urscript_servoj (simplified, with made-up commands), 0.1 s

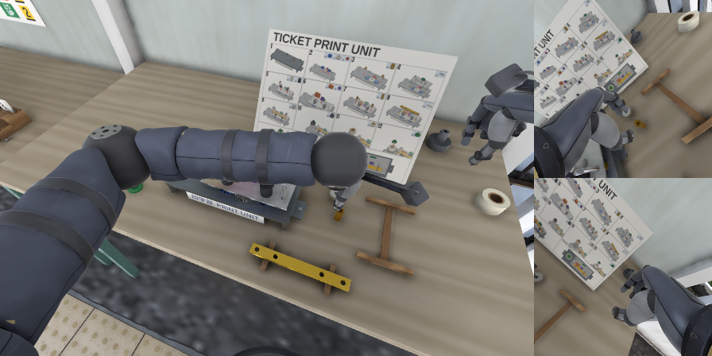R joints 115 84 -99 127 72 -79 54, 469 -371 1051, 0 0 -100, 98 -18 0, 19, tips 15 23 125, 15 71 126, 6 43 74, -10 41 66, -21 39 60. L joints 78 2 -86 104 44 -84 71, 450 -166 936, 0 0 -100, -87 49 0, 37, tips 15 -21 124, 24 -73 125, 6 -73 125, -10 -40 66, -22 -40 59. Torso joints 665. Base. Head 0 50. Camera 139 -13 1374, 64 1 -77, 0 -100 -1
right: servoj([2.0039, 1.4636, -1.7197, 2.2107, 1.2491, -1.3799, 0.9374])
right: rq_move(205)
right: set_thumb([0.015, 0.023, 0.125])
right: set_index([0.015, 0.071, 0.126])
right: set_middle([0.006, 0.043, 0.074])
right: set_ring([-0.010, 0.041, 0.066])
right: set_little([-0.021, 0.039, 0.060])
left: servoj([1.3678, 0.0333, -1.4923, 1.8072, 0.7711, -1.4624, 1.2374])
left: rq_move(158)
left: set_thumb([0.015, -0.021, 0.124])
left: set_index([0.024, -0.073, 0.125])
left: set_middle([0.006, -0.073, 0.125])
left: set_ring([-0.010, -0.040, 0.066])
left: set_little([-0.022, -0.040, 0.059])
set_torso([0.665])
set_base([0.000, 0.000, 0.0000])
set_head([-0.0004, 0.8730])

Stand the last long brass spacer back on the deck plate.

right: servoj([2.0034, 1.4631, -1.7191, 2.2098, 1.2499, -1.3790, 0.9393])
right: rq_move(206)
right: set_thumb([0.016, 0.023, 0.125])
right: set_index([0.015, 0.070, 0.126])
right: set_middle([0.006, 0.044, 0.075])
right: set_ring([-0.010, 0.041, 0.065])
left: servoj([1.3242, 0.0208, -1.5304, 1.7849, 0.7143, -1.4312, 1.2523])
left: set_ring([-0.010, -0.040, 0.065])
left: set_little([-0.021, -0.040, 0.058])
set_base([0.000, 0.000, -0.0004])
